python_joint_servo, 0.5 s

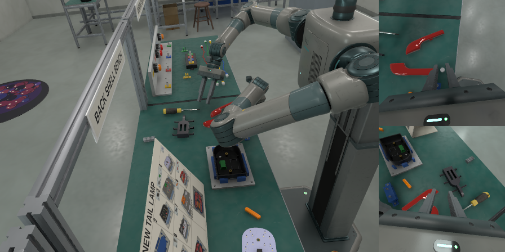R joints 73 77 -94 128 -108 40 2, 508 -287 971, 36 47 -81, 79 -61 0, 39. L joints 65 -6 -106 117 -144 71 56, 316 -257 887, 14 -50 -85, -96 -27 0, 24. Torso joints 795. Base. Camera 565 895 1705, 2 -80 -60, -99 5 -10
right.servo_j([1.280, 1.336, -1.647, 2.241, -1.880, 0.705, 0.041])
right.gripper.move(0.039)
left.servo_j([1.142, -0.104, -1.853, 2.036, -2.507, 1.242, 0.986])
left.gripper.move(0.024)
torso.move(0.795)
base.move(0.000, 0.000, 0.000)

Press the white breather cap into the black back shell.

left.servo_j([1.120, -0.099, -1.870, 2.014, -2.531, 1.224, 0.977])
